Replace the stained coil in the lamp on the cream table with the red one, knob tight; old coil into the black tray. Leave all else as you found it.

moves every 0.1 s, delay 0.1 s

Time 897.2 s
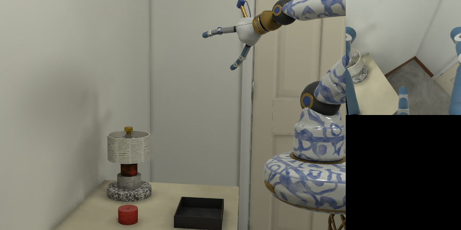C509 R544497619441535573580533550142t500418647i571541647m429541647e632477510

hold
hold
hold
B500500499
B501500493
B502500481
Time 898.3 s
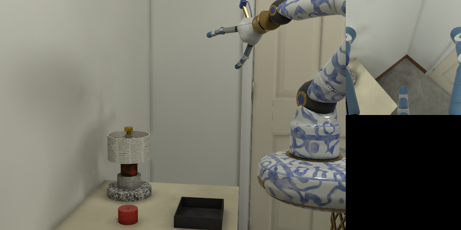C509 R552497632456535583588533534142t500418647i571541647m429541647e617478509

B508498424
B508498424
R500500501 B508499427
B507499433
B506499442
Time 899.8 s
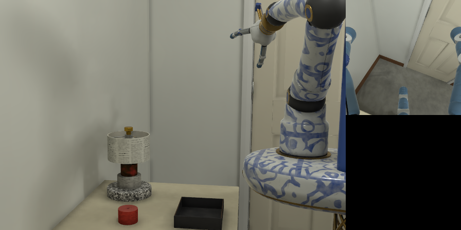C509 R573497654489535593595533499142t500418647i571541647m429541647e590477515

R473512499492496501500
R461518496489494501500
R451524492486491502500
R439531485482489502500
R428538475477487502500e496482522
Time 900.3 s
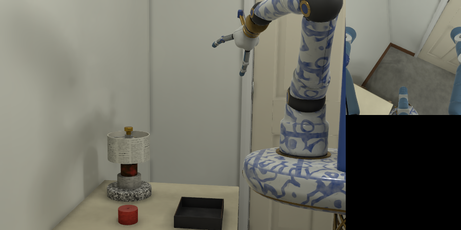C509 R551509650478554581594535503142t500418647i571541647m429541647e588472522

R414544458472484503500e499479529
R407539439469479505500e514472539
R420517438473478507500e529469546
R444495455482480509500e535471550
R463485477491485509500e533477550
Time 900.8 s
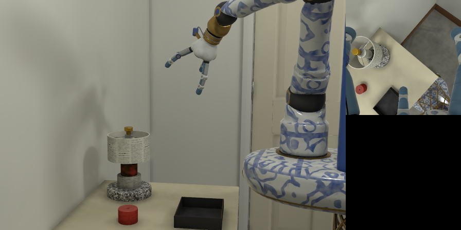C509 R511522623453578541588545514142t500418647i571541647m429541647e595460540

R471486491495488508500e526481550
R472492497496489507500e516485550
R471498498497490505500e506489548
R469504497498491504500e497492544
R467510495499492502500e489495540
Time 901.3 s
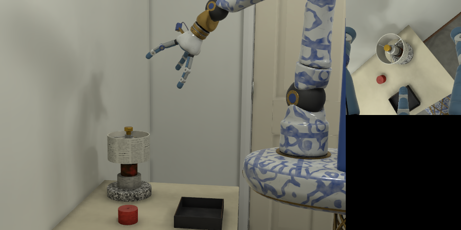C509 R495519620439575525579555527142t500418647i571541647m429541647e601453565

R466516493500492501500e482498535
R467519491501492500500e477500528
R470520489501492499500
R471521487502493499500
R474521486503494499500
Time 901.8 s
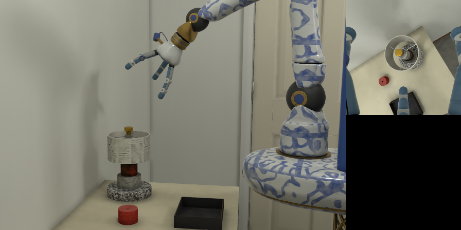C509 R478528615437576518575553538142t500418647i571541647m429541647e589452579

R478519485503494499500e477504505
R482515487503495499500e480504500
R485512488503495499500e483503499
R490509493502497499500e489502500
R494506495501498500500
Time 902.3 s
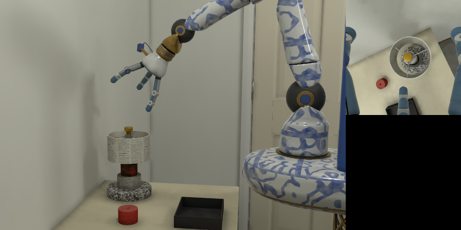C509 R469536609438577516573549547142t500418647i571541647m429541647e579454581

hold
hold
hold
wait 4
R500501501499501498500t500504500i496498500m504498500
R499502501497502496500t500510500i491495500m509495500
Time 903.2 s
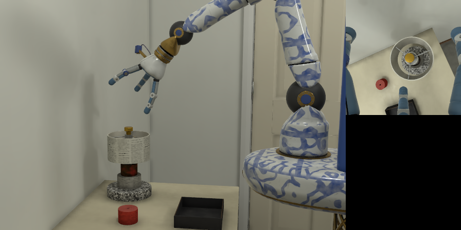C509 R468537608438577516573549548142t500418647i571541647m429541647e578455581

R497505501494505492500t500512500i490494500m510494500
R496509501492508488500t500510500i491495500m509495500
R495512501491509485500t500507500i491495500m509495500
R494513502491509485500t500505500i491495500m509495500
R494514502492510485500t500505500i491494500m509495500
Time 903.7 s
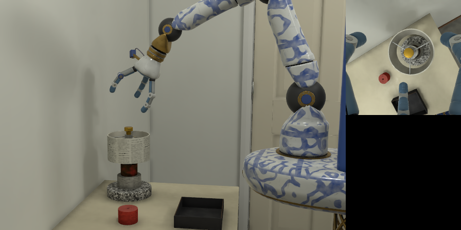C509 R467541608455589511586539533114t500434647i556532647m444532647e567458583

R494514502492510485500t500506500i491495500m509495500
R494514501493510484500t500507500i497498500m503498500
R495514502493511484500t500508500i496498500m503498500
R495513502494511485500t500502500i499500500m501500500
R495512502495510485500t500507500i485491498m515491498
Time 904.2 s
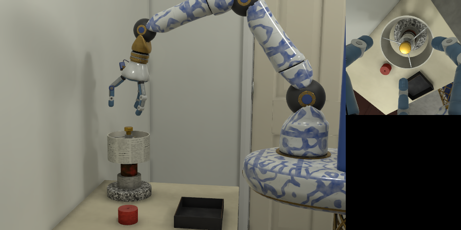C509 R465549609484599504598516511093t500444647i547527647m453527647e549469587

R496509501496508488500t500499500i499499500m501499500
R497506501498506491500t500503500m498501500
R499503500
R500501500500501499500m498501500
hold
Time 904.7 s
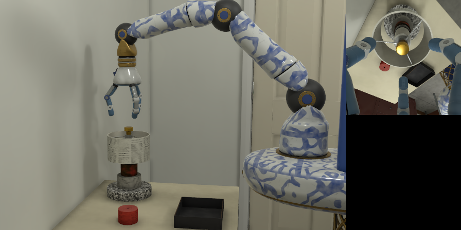C509 R464552609500600500600500500088t500447647i545526647m455526647e540476588

hold
R500501498500502500500t500502500i498499500m502499500
R501503497500503500500t500508500i493496500m507496500
R502508497500503500500t500511500i490494500m510494500
R502513497500502500500t500512500i490494500m510494500
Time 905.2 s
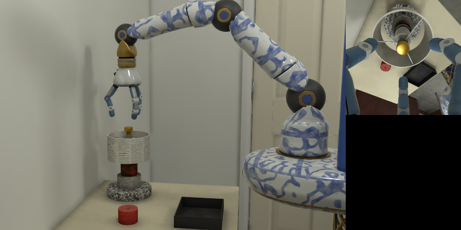C509 R464553609500600500600500497079t500453647i541524647m459524647e540476588

R501517498t500512500i489494500m511494500
R500518500t500503499i497498499m503498499
R500518501t500509498i488493497m512493497
R500515500t500505500i496498500m504498500
R500510500t500505499i495497499m505497499
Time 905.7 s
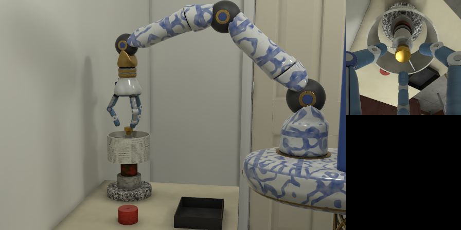C509 R464562608500600500600500496048t500467646i527516646m473516645e539478588

R500505500t500512496i486492495m513492495
Rt500500501i500500501m499500501
Rt500497502
Rt500498502i503502503m497502503
Rt500504500i497498501m503499501
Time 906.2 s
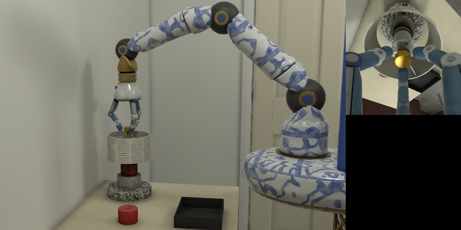C509 R464564608500600500600500496041t500471647i524514646m475514646e538478588

Rt500505500
Rt500505500i495497500m505498500
Rt500505500i495497500m505497500
Rt500505500i495497500m505497500
Rt500505500i495497500m505497500
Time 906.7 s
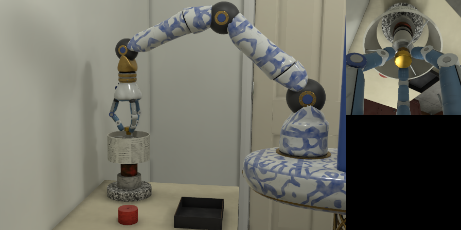C509 R464564608500600500600500496027t500479646i518510647m481511647e538478588

Rt500505500i495497499m500500499
Rt500504498i494497497m506496497
Rt500511494i485492491m516490491
Rt500513493i482490489m520488489
Ri483490490m519489490
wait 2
R500499500500476500500m518489490
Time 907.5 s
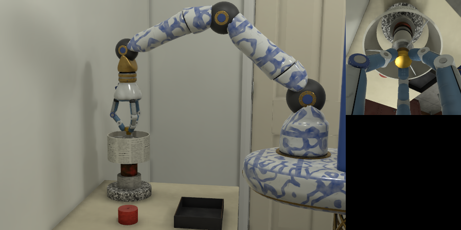C509 R464564608500600500600500496021t500481646i515509646m483510646e538478588

R500500500500451500500
R500500500499440499500t500513494i483490490m519489490
R500500500499438499500t500515493i480488488m521488488
R500500500500438500500t500517491i478487486m523487486
R501500500500439500500t500518491i477487485m524486485e505500515
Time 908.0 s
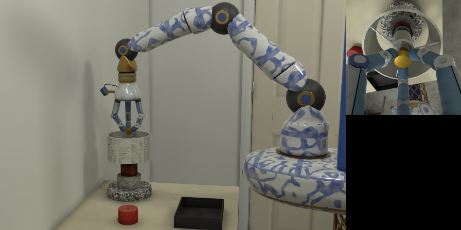C509 R464564608500600500565500576021t500481646i515508646m483510646e540478593

R501500501500439499500i478487485
R501500501499438499500m524487485
R501500501499438499500
R501500501500438500500
R501500502500438500500
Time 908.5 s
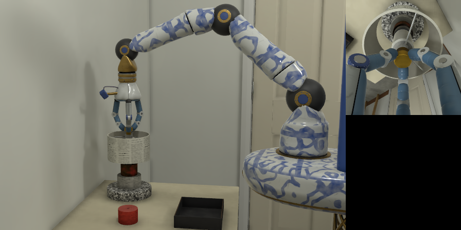C509 R464564608500600500460500592021t500481646i515508646m483510646e541479600

R501500502500439499500
R501500502500439499500e502506516
R501500503500438500500
R501500503500439500500
R500501502500439499500
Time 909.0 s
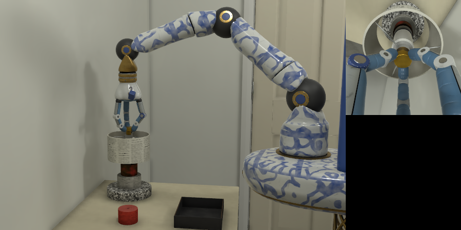C509 R464564608499600500400499505021t500481646i515508646m483510646e543481607

R500501502500438499500
R500501503500438500500
R500501503500438500500e501509516
R500501502500439500500
R499501502500439500500
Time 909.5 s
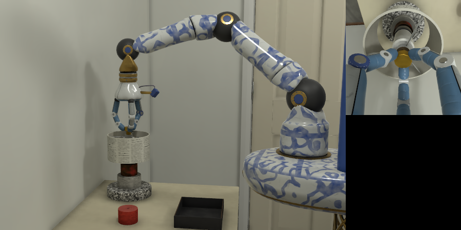C509 R465564608500600500453500412021t500482646i515509646m484510646e544485614

R499501502500439500500
R499501502500439500500e500512513
R499501502500439500500
R499501502500439500500
R499502501500442500500t500513493i482489489m518488490
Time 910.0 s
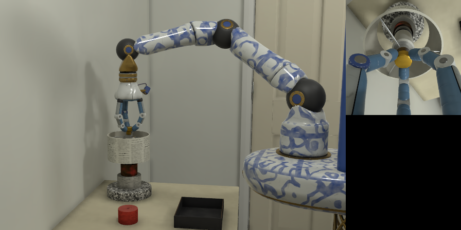C509 R464564608500600499559499419021t500482646i515509646m483511646e544491620

R499502501500464500500t500504498i494496497m506496497
Rt500499500i501500500m500501500
R500502501500498500500t500499500m500501500
Rt500498500i502500500m500501500
Rt500497500i502500500m499500500
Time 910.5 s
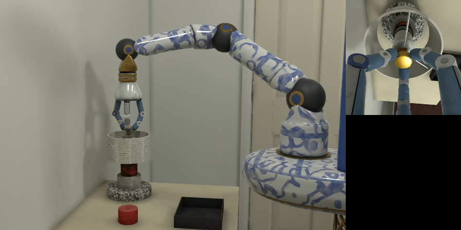C509 R464564608500600499588499452025t500480646i516510647m481512647e544492622

Rt500495500i505503500m497501499
R500500500m497501499
Rm497501500
Rm499500500
R500500500500504500500i501500500
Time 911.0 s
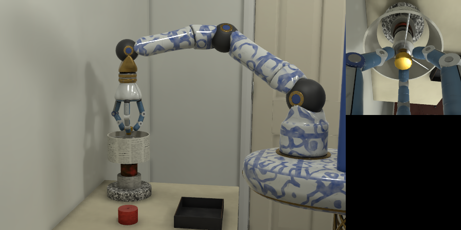C509 R464564608501600500588499452034t500475646i521513647m478513646e543492622

R500500500500525500500t500499501e500497498
R500499500500548500500
R500499500501559500500
R500499499501560500500
R500499499500561501500e500491490
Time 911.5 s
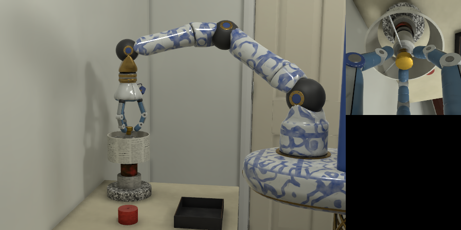C509 R464565608500600500538500407035t500474647i522513647m478513646e543488617

R500499500500561501500
R500499500500561500500
R500500499500562500500
R500499500500562500500
R501499501500561500500
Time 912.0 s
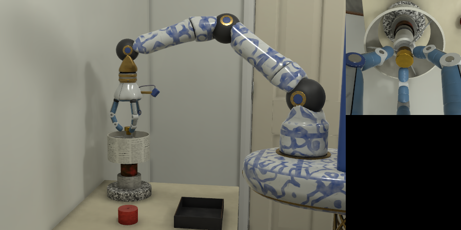C509 R464565608500600500433500426035t500474647i522513647m478513646e543483611

R500499500500561500500e499494490
R500500499500562500500
R500500500500562500500
R500499500500560501500
R500499500500561501500
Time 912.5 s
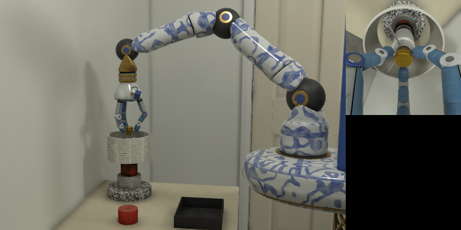C509 R464564608500600500404500528035t500474647i522513647m478513646e542480604

R500499500500562500500
R500500500500562500500
R500500500501561500500e498498489
R501499500501560500500
R500499500501562501500
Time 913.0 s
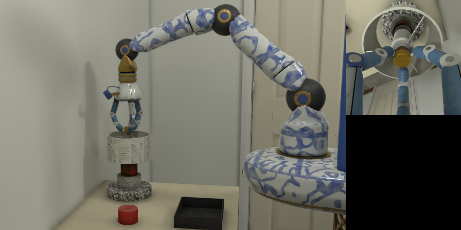C509 R464564608500600500484500599035t500474647i522513647m478513646e541479598

R500499500500561501500
R500500500500561501500
R500500500500562500500
R500500499501562500500
R500499499501561500500e498500490
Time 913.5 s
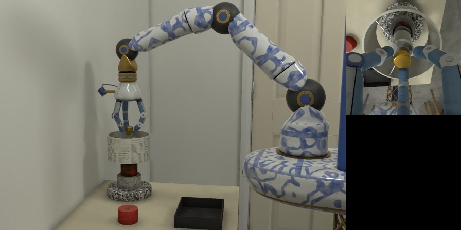C509 R464564608500600500582500557035t500474647i522513647m478513646e539478590

R501499500501557501500t500504500i498499500m502499500
R501500500500537501500t500506500i496497500m503498500
R500500500500514500500t500506500m503498500
Rt500506500i496497500m504498500
Rt500506500i495498500m504498501
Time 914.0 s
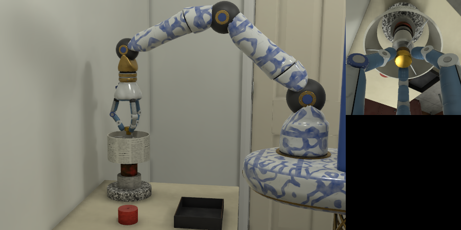C509 R464564608500600500600500495027t500480647i519510647m480511646e539478588

Rt500500499i495498500m499500500
Rt500503498i498499499m501499499
Rt500511495i490494494m511494494
Rt500517493i484491490m518490491
Ri484491491m518490491
Rt500516492i483490490m518489490
Rt500518491i481489488m520488488
Rt500519490i479488486m522486487
Rt500520490i478487486m523486486
hold
R501499500500496500500
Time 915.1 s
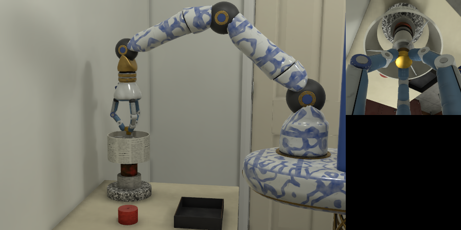C509 R464564608500600500600500495020t500483647i515508646m483510646e539478588

R501499500500475500500
R501499500500453499500
R501500500500441499500
R501500500500438499500
R501500501499438499500
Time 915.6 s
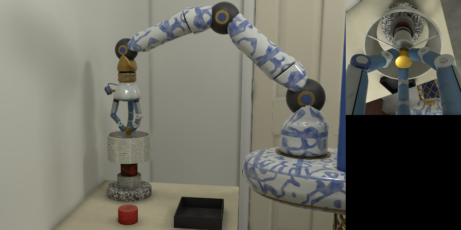C509 R464564608500600500581500558020t500483647i515508646m483510646e539478592

R501500501499438499500
R502500501500437500500
R502500502500438500500e505501516
R501500502500439499500
R501500503500438499500
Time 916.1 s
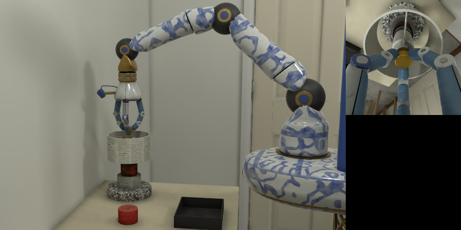C509 R464564607500600500483500598020t500483647i515508646m483510646e541479599

R501500503500437500500
R500500503500438500500
R500500503500438499500
R500501503500438499500e502507516
R500501503500439500500
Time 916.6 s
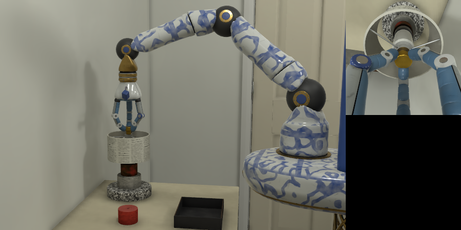C509 R464564607500600500403500526020t500483647i515508646m483510646e542481606

R499501503500439500500
R499501503500438500500
R499501503500438500500
R499501502500438500500e502509516
R499501502500438500500
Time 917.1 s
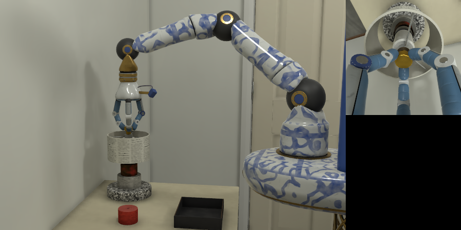C509 R465564608500600500434500425020t500483647i516508646m483511646e543484613

R498501502500438500500m521485486
R498501502500438500500
R498501501500438500500
R499501501499438500500e501512514
R499502501499438500500
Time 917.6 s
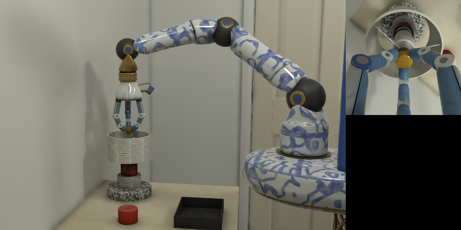C509 R465564608501600500539500408020t500483647i515509646m483511646e543489619

R499501501500442500500t500515493i483490490m517488491
R500501500500462501500t500505498i494496497m506496497
R500502500t500499500i501500500m501500500
R500502500500497500500t500499500i501500500m500501500
Rt500499500i502501500m499501500
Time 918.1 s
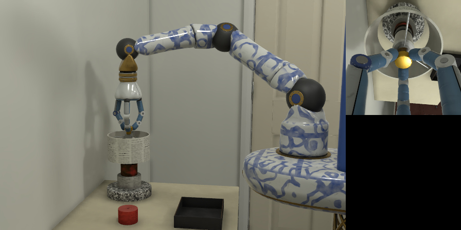C509 R464564608500600500587500452023t500482647i516510646m481511646e544492622

Rt500498500i502501500m499501500
Rt500493500i504502500m496503500
Rt500493499i504502500m495503500
Rt500496499m496502500
Rt500499500m499500500
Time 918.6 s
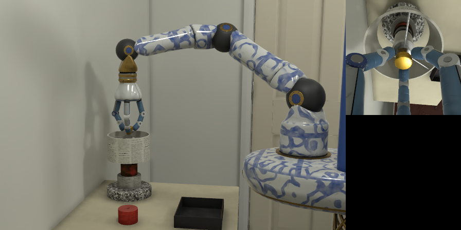C509 R464564608500600500588500452035t500475647i521512646m477514646e544492622

R500499500500504500500m502498500
R500499500500525500500
R500500500500547500500e500494494
R500500500500559500500
R500499500500562500500
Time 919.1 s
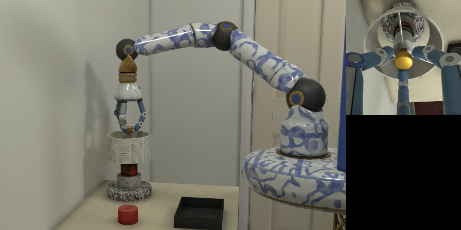C509 R464564608500600500558500418035t500474647i522512646m478513646e544489619

R500499500500561500500
R500499500500561500500
R500499500500561500500e500492489
R500499500500562500500
R500499500500561500500
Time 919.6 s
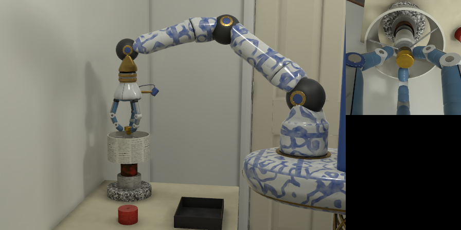C509 R464564608500600500451500413034t500474647i522512646m478513646e543484613

R500499500501561500500
R500499500501562500500
R500500500500561501500e499494489
R500500500500561501500
R501500500500562500500
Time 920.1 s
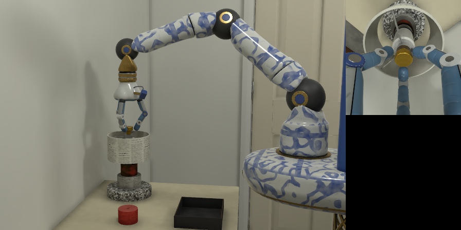C509 R464564608500600500400500506034t500474647i522512646m478513646e542481606

R500499499500561500500
R500499500500561500500
R500499500500561500500e498497489
R500500500501562501500
R501500500501561501500
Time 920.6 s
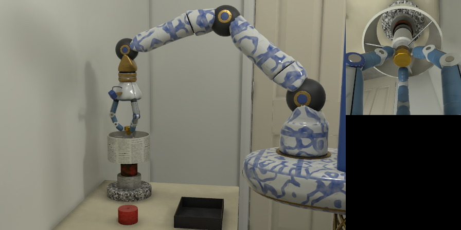C509 R464564608500600500462500593034t500474647i522512646m478513646e541479599

R501499500500561501500
R500499500500561500500
R500500500500562500500
R500500499501561500500e498500490
R500499500501561500500
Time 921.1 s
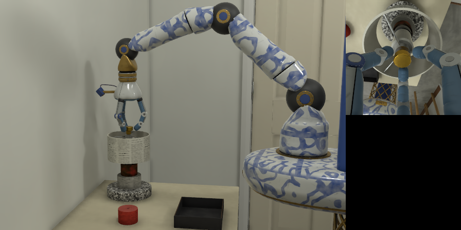C509 R464564608500600500567500574034t500474647i522512646m478513646e540478592

R500499500500562501500
R500500500501557501500t500503500i498499500m502499500
R500500500501536500500t500505500i496498500m504498500
R500500500500514500500t500506500
Rt500505500i496498500m504498500
